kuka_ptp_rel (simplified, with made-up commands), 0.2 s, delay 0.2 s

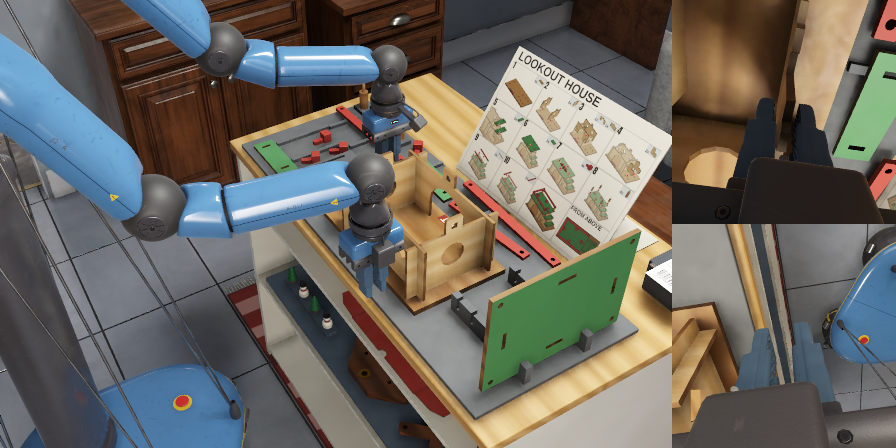R joints -12 24 73 0 -96 69, 571 -116 146, 0 0 -100, -84 -54 0, 17. L joints 9 31 53 0 -84 112, 606 297 106, 0 0 -100, 86 52 0, 16. Torso joints 820. Base. Camera 579 -1037 1063, -5 76 -65, 100 3 -5

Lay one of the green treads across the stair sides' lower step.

R: PTP_REL {A1 -0.03, A2 -0.04, A3 0.10, A4 -0.01, A5 -0.05, A6 0.03}
L: PTP_REL {A1 0.66, A2 -1.44, A3 8.15, A4 0.68, A5 -6.81, A6 -0.62}
L: GRIP(49.1)
